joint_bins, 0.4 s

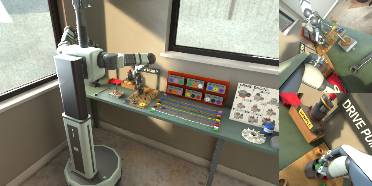R joints 90 42 56 100 28 32 -52, 532 -185 864, 0 0 -100, 99 16 0, 7, tips 13 29 105, 21 47 105, 5 49 105, -8 34 52. L joints 124 36 24 89 4 -44 -102, 518 206 1013, 0 0 -100, -7 100 0, 81, tips 13 10 103, 18 -89 104, 3 -89 105, -11 -90 102. Torso joints 817. Base. Camera -927 -934 1638, 79 40 -46, 46 -89 2

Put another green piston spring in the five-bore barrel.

127 124 126 127 130 134 129 0 128 128 128 128 128 128 128 128 128 128 128 128 128 128 128 128 128 128 128 255 128 128 128 128 128 128 128 128 128 128 128 128 128 128 128 128
